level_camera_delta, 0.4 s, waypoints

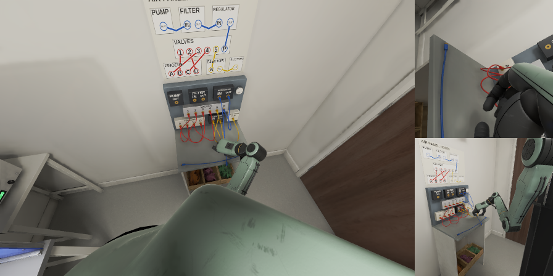R 88 726 457, -2 93 37, -89 -18 42, 11, tips 22 35 129, 24 77 131, 8 53 89, -13 48 80. Base. Head -65 52. Camera 1625, 0 79 62, 100 0 0

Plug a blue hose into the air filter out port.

R541570491508445506501t500500500i500500500m500500500r500500500 B500500500 E501500
